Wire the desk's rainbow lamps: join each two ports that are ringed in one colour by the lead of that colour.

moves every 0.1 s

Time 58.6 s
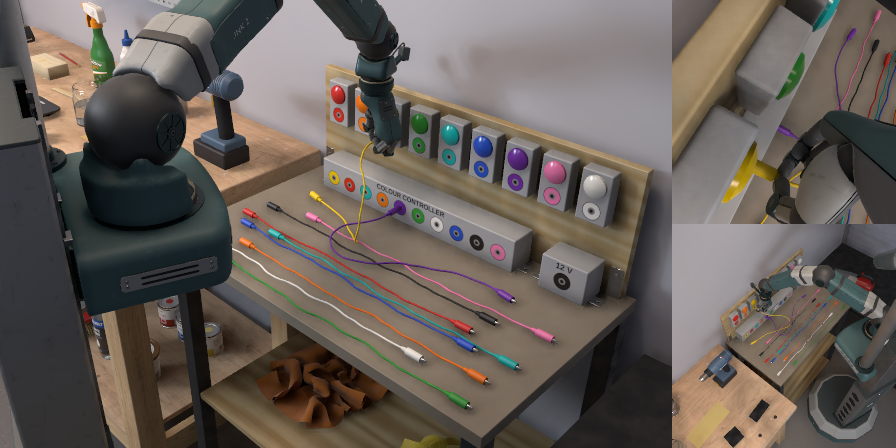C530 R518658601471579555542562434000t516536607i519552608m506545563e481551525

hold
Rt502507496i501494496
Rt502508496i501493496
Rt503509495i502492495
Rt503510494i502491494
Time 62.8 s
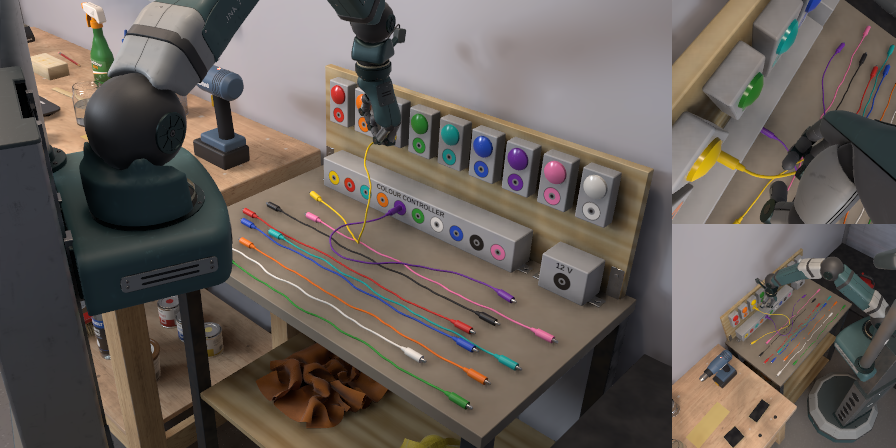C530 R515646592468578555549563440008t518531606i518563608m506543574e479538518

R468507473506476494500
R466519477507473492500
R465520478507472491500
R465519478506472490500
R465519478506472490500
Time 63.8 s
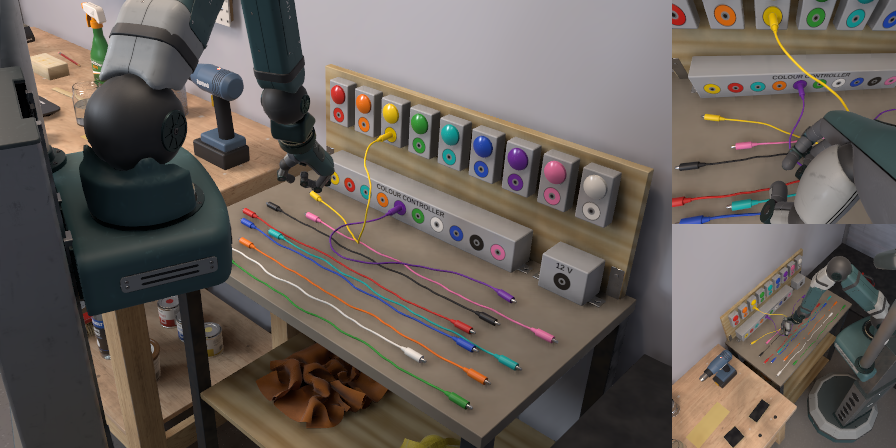C530 R479665567455583532589538526008t518531606i518563608m506543574e468527515

R463519479506474487500
R462519479506475486500
R462519479507475486500
R462519478507475486500
R462521479507476486500
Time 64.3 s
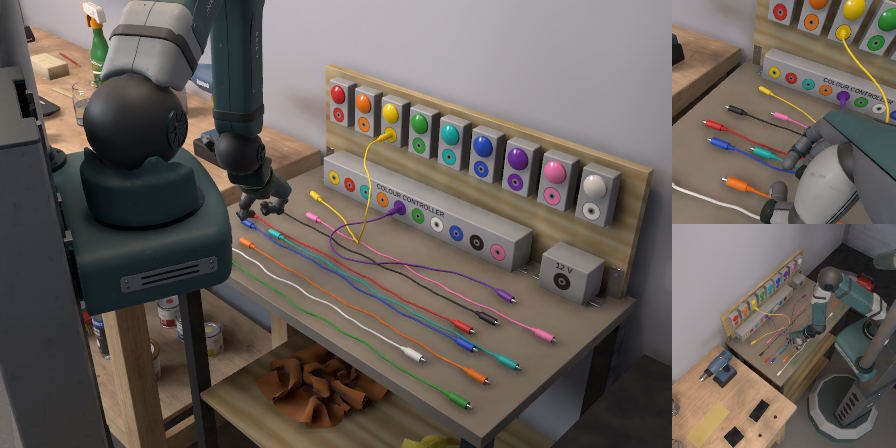C530 R461675555465591523574512566008t518531606i518563608m506543574e462536524

R466525482506480489500
R477521489504487493500
hold
R497502500501499500500
hold
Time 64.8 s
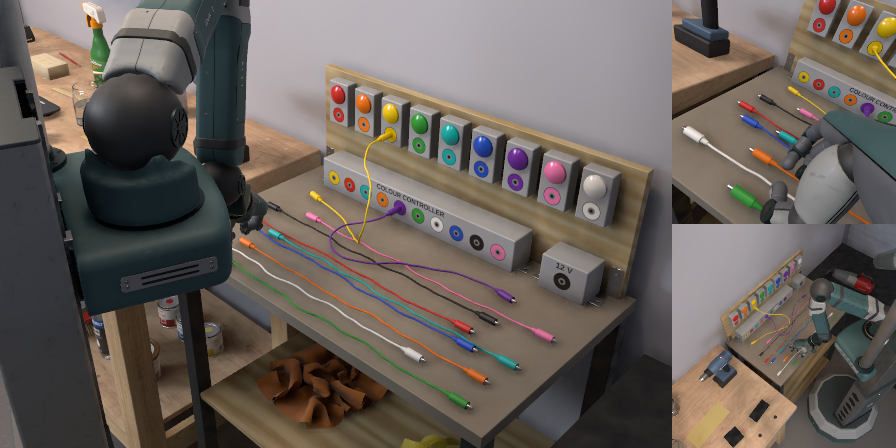C530 R454682551469592522563502578008t518531606i518563608m506543574e458547532

hold
R499500500
hold
hold
hold
R499506500499497498500
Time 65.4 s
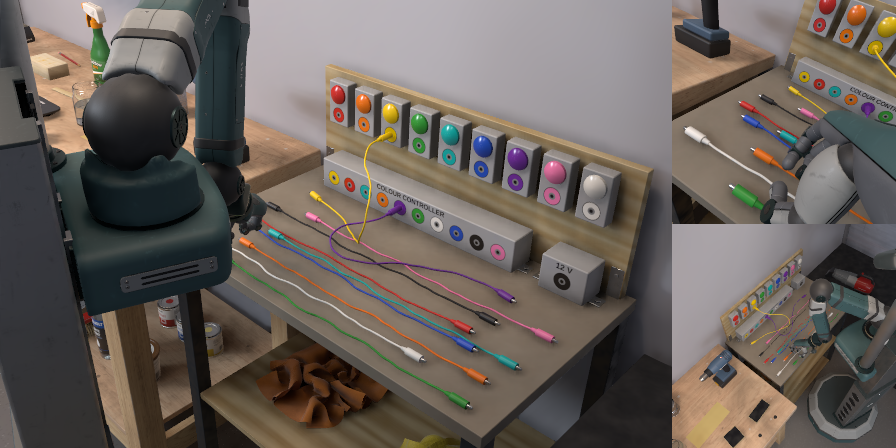C530 R453682551469592522563502578008t518531606i518563608m506543574e458547532

R498512500498493495500
R497515500497491494500
R497515500497491494500
R496515499498492495500
R497515499498492495500
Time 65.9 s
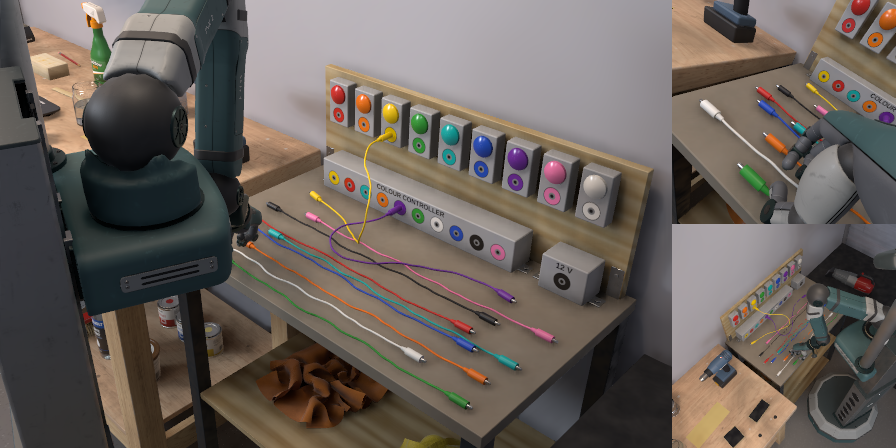C530 R452690551476596514551500586008t518531606i518563608m506543574e457553535

R497515499498492495500
R497516500498493496500
R498516500499496498500
R500514500
R500509499
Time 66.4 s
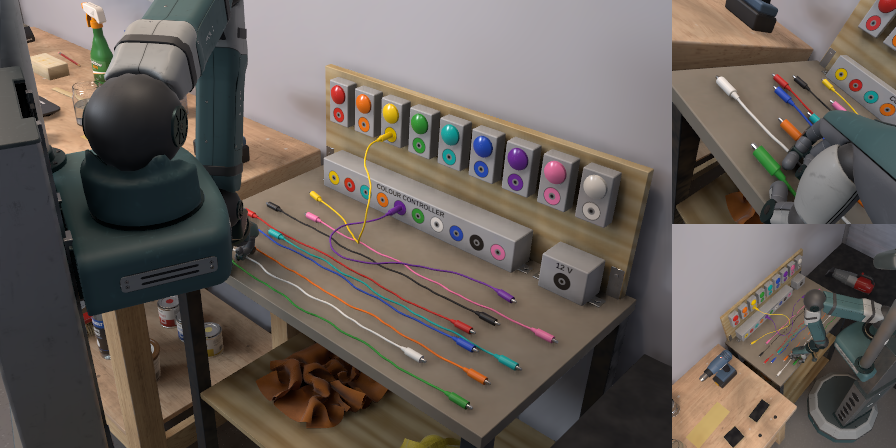C530 R451697551480597510544500590008t518531606i518563608m506543574e456560538

R500503499500500500500
hold
Rt500500501i500499500
Rt500504501i501495501
Ri501495500
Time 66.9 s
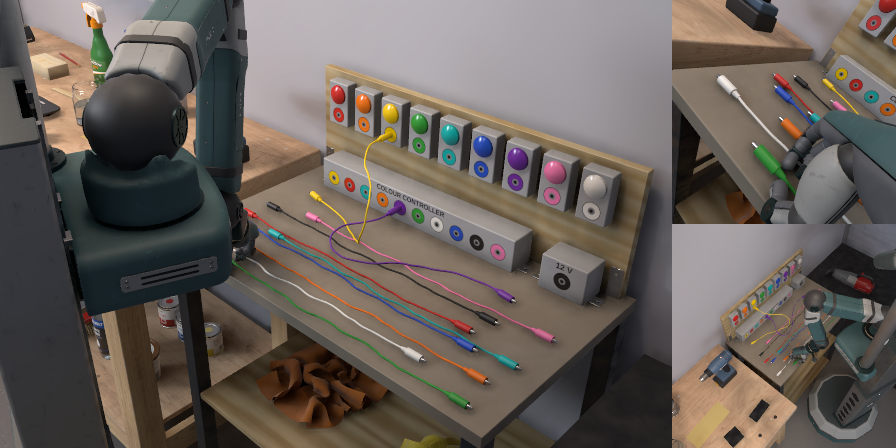C530 R451697551480597510544500590005t518533606i518561608m506543574e456561538

Rt500504500i501495500
R500502500i500495500
Ri500495500
Rt499502500i500495500
Rt500497500i501495500
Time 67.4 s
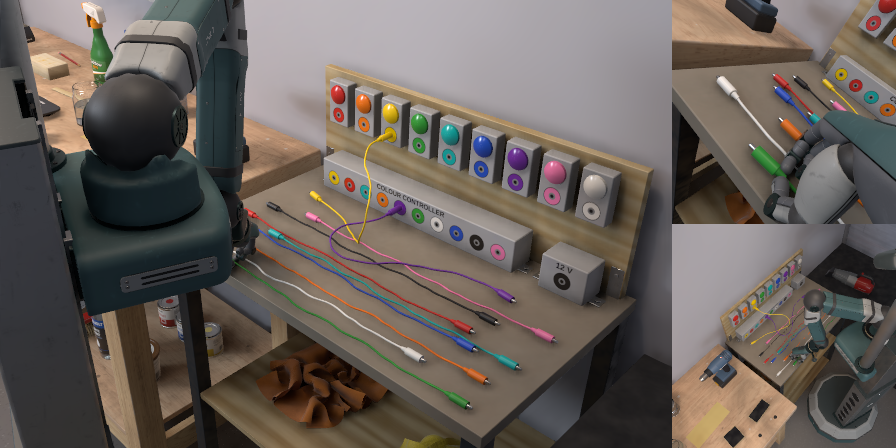C530 R451697551480597510544499590000t518536606i519556608m506543574e456561538

Rt500500499i500498499
Rt501505498i501495497m500500498
Rt501509496i501492495m500500497
R500500499t501510496i502491495m500500497
R499493498m500500497
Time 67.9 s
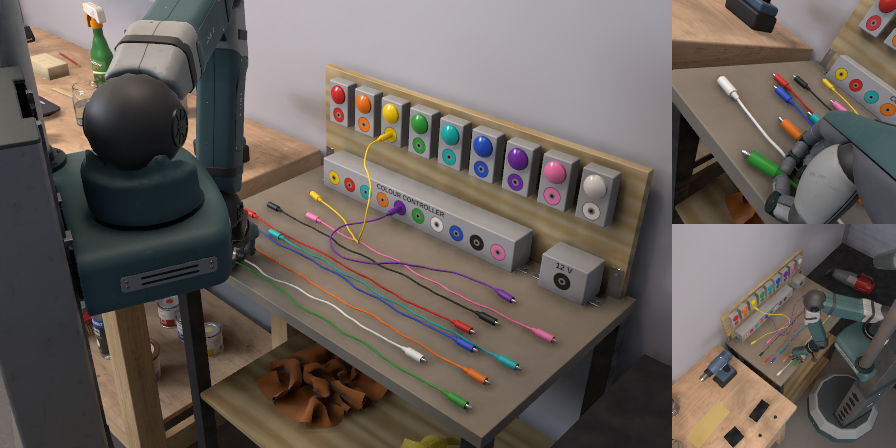C530 R452697551480597510544500590000t518537605i520553607m507543571e456561538

R498485497m500500497
R497481497t501507497i500493497m500500497
R497484498t501504498i499495498m500500497
R498491499t501503499i499496498m500500497
R499497500500500500500m500500497
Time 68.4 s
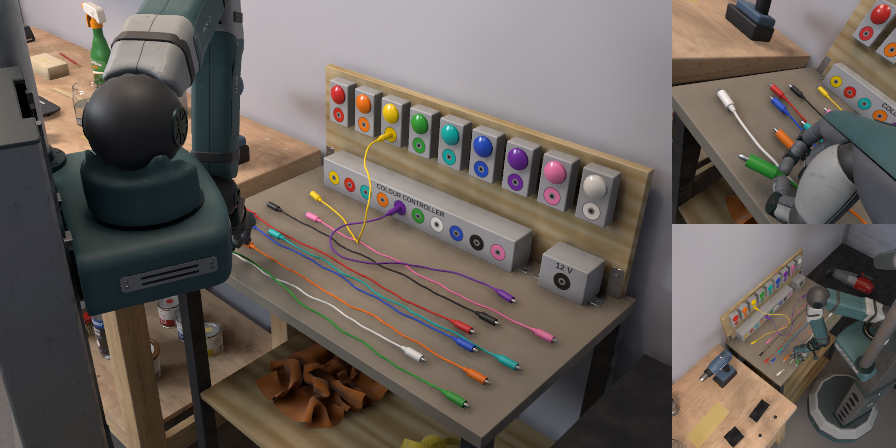C530 R450690550479597510544500590000t517537606i520553608m507544566e455554535

Rm500500497
Rt501504498m500501498
R502498501
R510490509499505502500
R520479519497511505500
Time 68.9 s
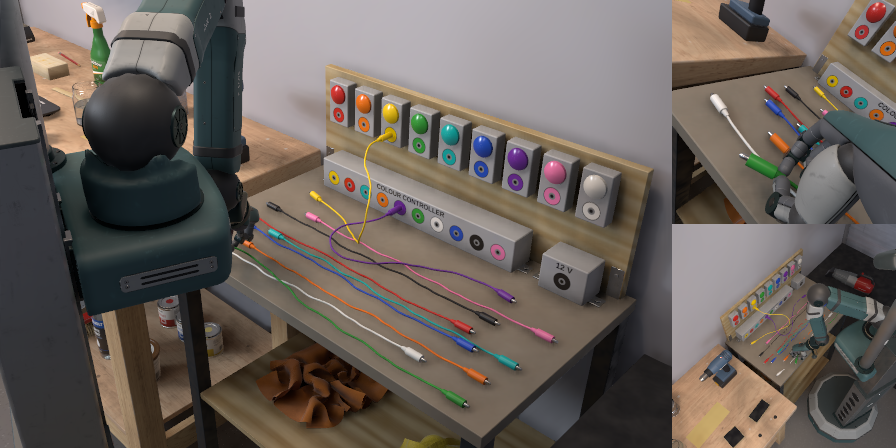C530 R453688552478597510548502588000t517537606i519553608m507544563e456552534

R530470528496516508500
R536464533496520510500
R539460533497522511500t501505498i500495498m500501499
R539457528497523511500
R536455513496525512500
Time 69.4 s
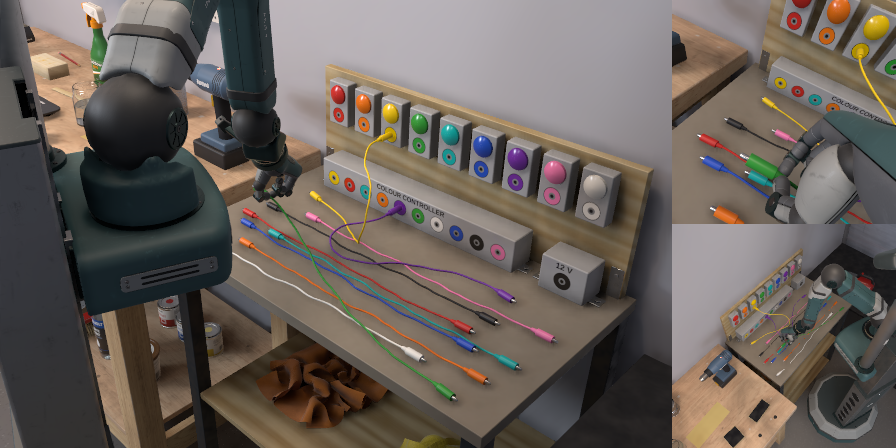C530 R470668568465592515575518564000t517537606i519553608m507545562e462532521

R532454498496527513500t501506498i501494497
R527455482497528513500t501505498i501495497
R523456471497528512500t501506497
R521462467496528512500t501507497i501493496
R523469468496528512500t502508496i502492495
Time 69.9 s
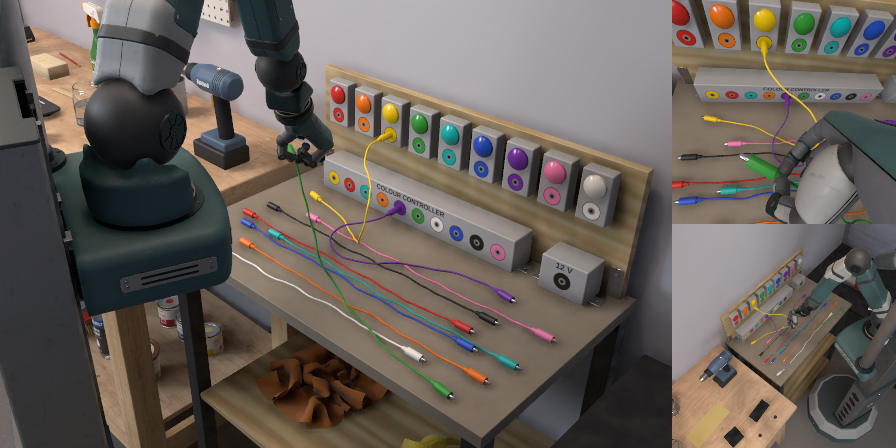C530 R482646558455584530589540520000t517537606i519553608m507545562e463514500

R528482473496529511500t502509496
R533496479497529510500t502510495i502491494
R539516487497528510500t502510495i500490494
R544532493497527509500
R546543499497525508500
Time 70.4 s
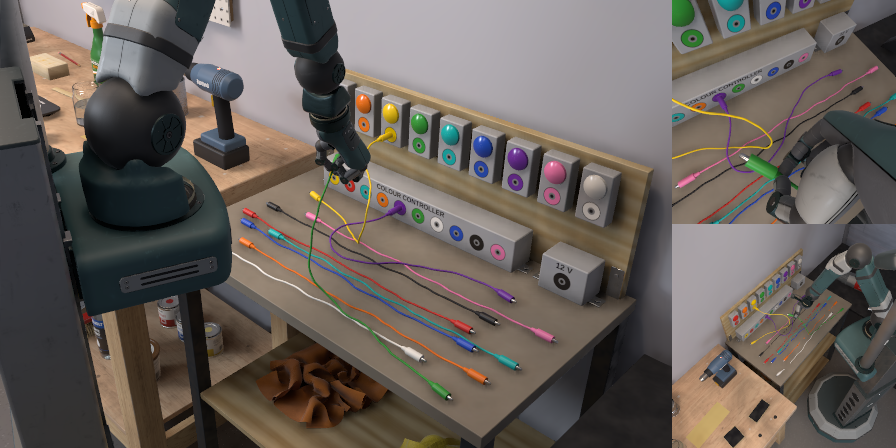C530 R500651551461579547579555474000t517538606i519552608m507545562e470515497

R545547502498522507500
R543550503498521506500
R543550504498521506500
R542550504498520505500
R540548507499520505500
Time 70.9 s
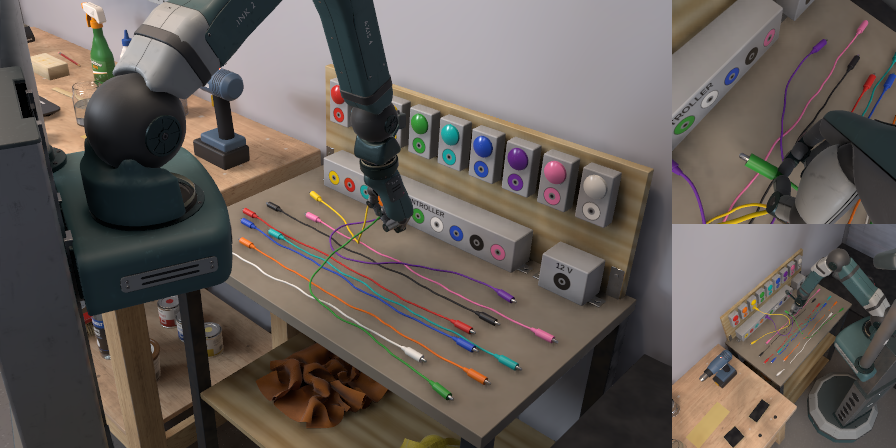C530 R522676554471577557557561446000t517538606i519552608m507545562e490537509

R531541516499516504500
R520532527500511503500
R508521534
R501513535501502501500
R501511530
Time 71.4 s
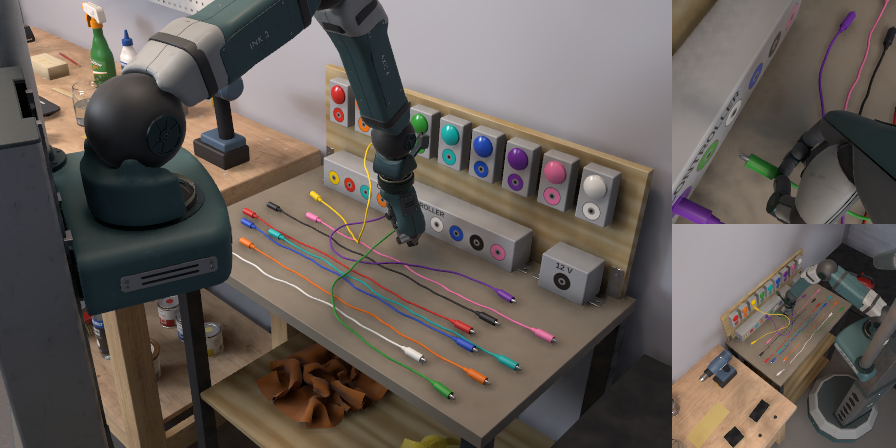C530 R529689569476576560547563438000t517538606i519552608m507545562e495555517

R504511523
R504508513
Rt502507497i502493496
R500500500t502505498i501495497
hold
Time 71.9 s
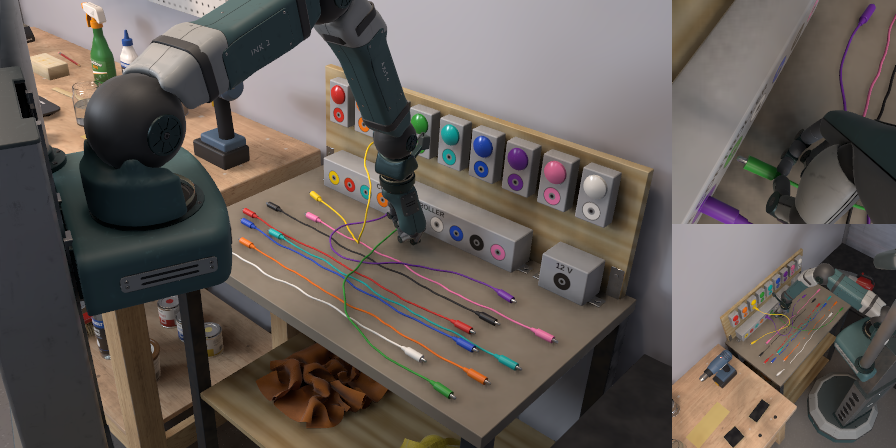C530 R530692574476576560547563438000t517537607i520553608m507545562e494561520

hold
hold
R500500501501503500500
R499500501501506500500
R499500502502507500500
